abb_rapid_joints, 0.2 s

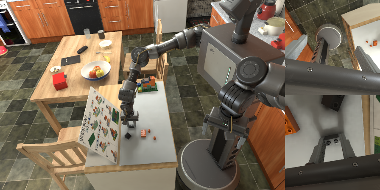R joints 81 11 -123 65 -55 6 -101, 586 -172 30, 0 0 -100, 93 -36 0, 34. L joints 153 51 -121 135 -80 41 -154, 351 339 462, 0 0 -100, 64 -77 0, 110. Torso joints 881. Base. Camera 701 633 1078, -19 -70 -69, -94 33 -8
T_ROB_R: MoveAbsJ [81.5,10.9,-122.7,64.7,-55.2,6.0,-100.6], vmax, fine, tool0;
T_ROB_R: g_MoveTo 33.5;
T_ROB_L: MoveAbsJ [153.5,51.2,-120.9,134.7,-79.7,41.3,-153.8], vmax, fine, tool0;
T_ROB_L: g_MoveTo 110.0;
Set_torso [880.8];
Set_base [0.0,0.0,0.0];

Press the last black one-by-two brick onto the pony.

T_ROB_R: MoveAbsJ [81.5,10.9,-122.7,64.7,-55.2,6.1,-100.7], vmax, fine, tool0;
T_ROB_R: g_MoveTo 1.5;
